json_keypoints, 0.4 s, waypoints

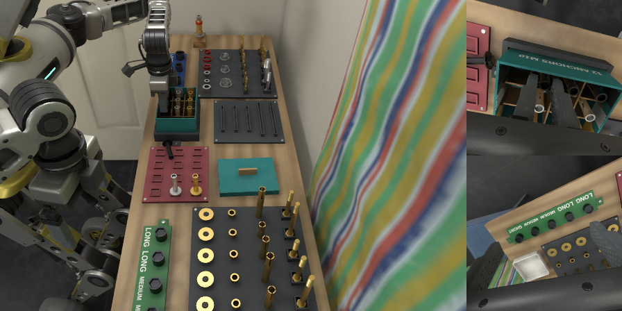R 342 -306 270, 0 0 -100, 0 100 0, 110. L 298 205 77, 0 0 -100, -21 98 0, 18. Base. Camera 619 -617 777, -9 68 -72, 99 17 4
{"right": {"points": [341.7, -306.3, 390.4, 341.6, -371.3, 270.4, 341.6, -241.3, 270.4]}, "left": {"points": [297.9, 204.8, 197.3, 293.9, 223.6, 77.3, 301.9, 186.5, 77.2]}, "base": [0.0, 0.0, 0.000]}

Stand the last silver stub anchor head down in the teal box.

{"right": {"points": [341.6, -306.5, 390.3, 341.5, -371.5, 270.3, 341.6, -241.5, 270.3]}, "left": {"points": [323.0, 142.6, 224.9, 318.9, 162.9, 105.0, 327.7, 123.0, 104.9]}, "base": [-0.1, 0.0, 0.000]}
